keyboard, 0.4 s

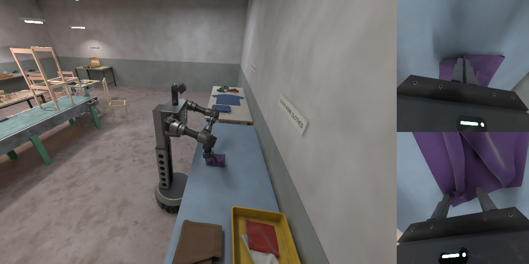R 147 1151 1348, 23 97 -4, 96 -23 -16, 61. L 171 1151 1512, 40 91 -7, 90 -41 -14, 4. Base. Camera 1180, 1 50 86, 100 -2 0

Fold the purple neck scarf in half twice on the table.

R> a10 r1 w1 i1 j5 z11 L> x3
